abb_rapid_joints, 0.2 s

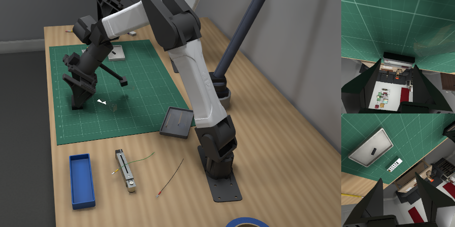R joints -27 -18 126 47 61 -5, 316 -339 118, 55 27 -79, 13 90 41, 75. L joints 49 33 89 33 120 46, 418 -24 24, 63 5 -78, -8 100 0, 75. Camera 314 953 660, -15 -80 -58, -99 14 6
T_ROB_R: MoveAbsJ [-26.7,-18.0,125.6,47.0,60.6,-5.0], vmax, fine, tool0;
T_ROB_R: g_MoveTo 75.0;
T_ROB_L: MoveAbsJ [49.1,32.7,88.9,32.5,120.4,46.4], vmax, fine, tool0;
T_ROB_L: g_MoveTo 75.0;

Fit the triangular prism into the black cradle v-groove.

T_ROB_L: MoveAbsJ [49.1,32.6,87.8,35.2,120.4,46.4], vmax, fine, tool0;
